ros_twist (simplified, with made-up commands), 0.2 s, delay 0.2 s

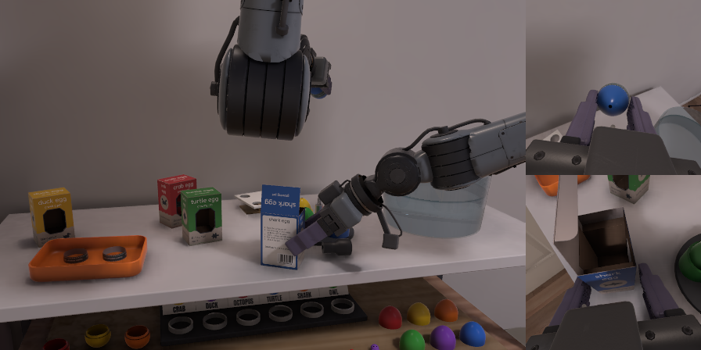R 238 167 50, 38 66 -64, 87 -50 0, 64. L 491 60 294, 77 -53 -35, -57 -82 0, 40. Base. Camera -522 402 371, 95 -21 -25, -21 -98 0

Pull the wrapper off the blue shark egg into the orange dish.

right_twist: {linear: {x: -0.044, y: -0.121, z: 0.117}, angular: {x: 0.01, y: -0.04, z: 0.00}}
right_gripper: {position: 0.064}
left_twist: {linear: {x: 0.000, y: 0.000, z: 0.000}, angular: {x: 0.00, y: 0.00, z: 0.00}}
left_gripper: {position: 0.038}
cmd_vel: {linear: {x: 0.000, y: 0.000}, angular: {z: 0.00}}
